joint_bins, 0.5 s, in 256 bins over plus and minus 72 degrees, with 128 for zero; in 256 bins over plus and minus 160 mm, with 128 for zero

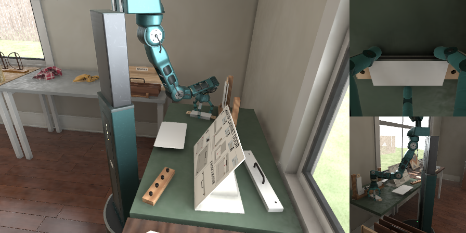R joints 0 18 82 41 -103 90, 473 69 22, 0 0 -100, 15 -99 0, 99, tips 0 -58 153, 50 29 152, -50 29 153. Torso joints 701. Base. Camera -389 -1009 712, 46 76 -47, 86 -51 2

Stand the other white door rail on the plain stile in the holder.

128 128 126 128 129 127 113 128 145 128 117 122 128 140 122 128 128 128 128 128
